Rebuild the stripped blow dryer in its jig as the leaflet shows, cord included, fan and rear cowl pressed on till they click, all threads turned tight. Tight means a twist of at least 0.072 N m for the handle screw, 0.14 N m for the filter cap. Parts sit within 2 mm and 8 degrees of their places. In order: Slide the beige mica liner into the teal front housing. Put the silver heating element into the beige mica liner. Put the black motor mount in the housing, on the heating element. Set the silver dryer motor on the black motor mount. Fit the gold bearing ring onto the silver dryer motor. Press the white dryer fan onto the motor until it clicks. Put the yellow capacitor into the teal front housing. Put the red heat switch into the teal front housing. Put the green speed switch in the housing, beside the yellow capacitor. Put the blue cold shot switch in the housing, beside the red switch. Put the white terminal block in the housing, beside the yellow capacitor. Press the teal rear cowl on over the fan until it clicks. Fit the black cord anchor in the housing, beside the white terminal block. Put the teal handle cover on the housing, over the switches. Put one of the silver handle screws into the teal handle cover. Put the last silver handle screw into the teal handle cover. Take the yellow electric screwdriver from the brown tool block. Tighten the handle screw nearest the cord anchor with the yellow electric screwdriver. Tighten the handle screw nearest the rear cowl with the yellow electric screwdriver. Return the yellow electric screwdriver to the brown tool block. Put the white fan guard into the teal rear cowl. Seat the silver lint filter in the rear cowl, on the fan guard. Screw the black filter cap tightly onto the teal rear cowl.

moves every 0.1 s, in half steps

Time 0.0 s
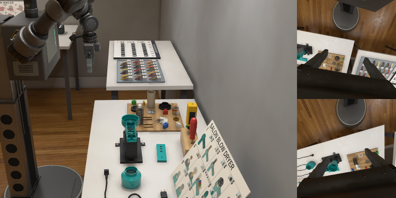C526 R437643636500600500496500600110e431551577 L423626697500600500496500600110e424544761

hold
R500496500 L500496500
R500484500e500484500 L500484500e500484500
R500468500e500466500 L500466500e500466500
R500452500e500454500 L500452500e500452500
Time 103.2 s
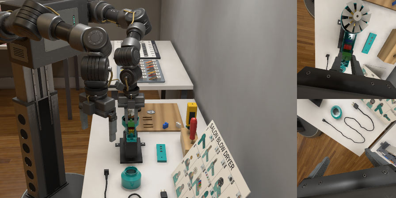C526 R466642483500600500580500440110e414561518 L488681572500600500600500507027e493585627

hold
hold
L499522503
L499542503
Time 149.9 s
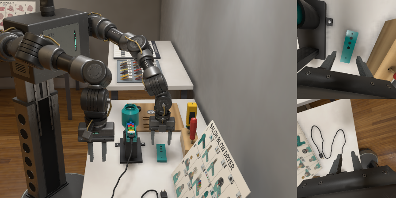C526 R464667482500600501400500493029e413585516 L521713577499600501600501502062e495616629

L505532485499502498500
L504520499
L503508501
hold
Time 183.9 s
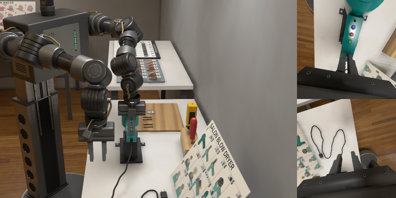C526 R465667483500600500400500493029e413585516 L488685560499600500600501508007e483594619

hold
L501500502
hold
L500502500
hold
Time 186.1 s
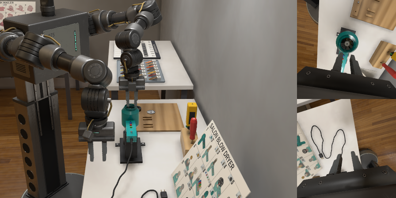C526 R465667483500600500400500493029e413585516 L487669593500600499599500510022e504578645

L496490623e550486597
L497498625503496501500e545492594
L497504625e540500592
L495518621e537510589
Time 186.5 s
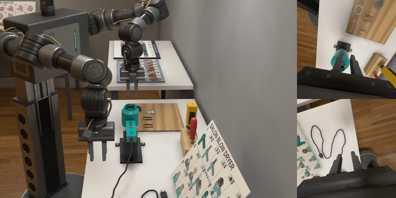C526 R465667483500600500400500493029e413585516 L487669617500600500599500512022e514577664

L494534617501498502500e534522586
L494556606501496502500e531538572
L496574595
L498592575
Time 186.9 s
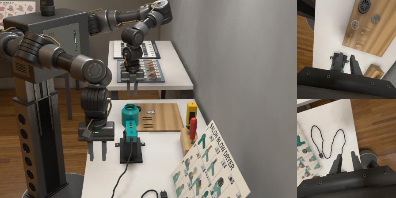C526 R465667483500600500400500493029e413585516 L486681637499600499599501514022e520583679

L499604560502498499500
L498612541
L497614527
L498600513e503584501
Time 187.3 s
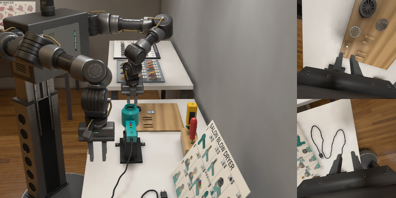C526 R465667483500600500400500493029e413585516 L485702645500600500599500515022e523602683

L500580506e500564500
L501548502e500536500
L498522501
L499506498
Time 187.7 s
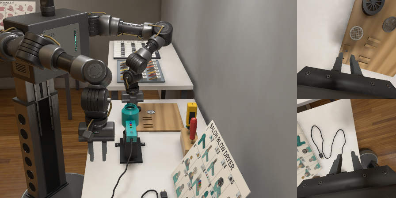C526 R465667483500600500400500493029e413585516 L486711645500600500599500515022e523611682

hold
L500502500
hold
hold
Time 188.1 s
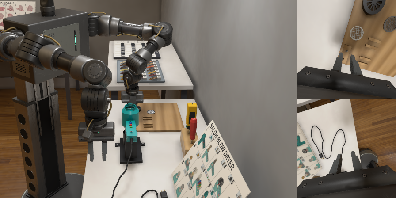C526 R465667483500600500400500493029e413585516 L486711645500600500599500515022e523612682

hold
L500518500
L498536501
L499546503
L501540502
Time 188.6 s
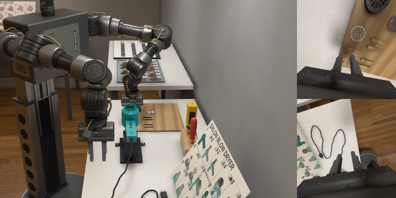C526 R465667483500600500400500493029e413585516 L485717645500600500599500515022e522617682

L500528500
L498514501
hold
L500500500
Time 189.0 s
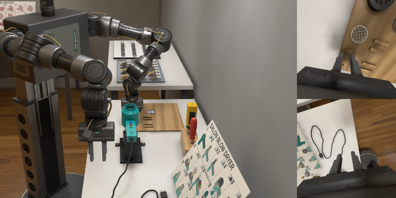C526 R465667483500600500400500493029e413585516 L485721645500600500599500515022e522620683

L500500500500500500478
hold
hold
hold
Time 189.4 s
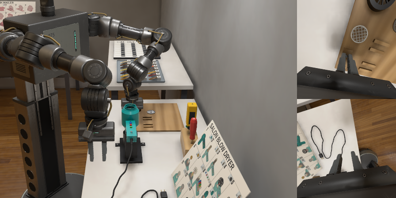C526 R465667483500600500400500493029e413585516 L485721645500600500599500515007e522620683

hold
hold
L500488500
L500474500
L500448500
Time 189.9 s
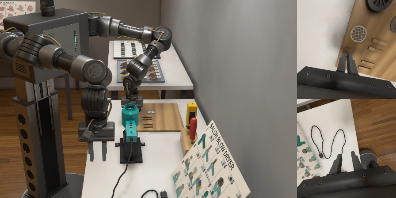C526 R465667483500600500400500493029e413585516 L485718645500600500599500515007e522618683

L499426498e508436499
Re500500500 L500404494e505416496
L500392487e499404492
L501388478e497400491
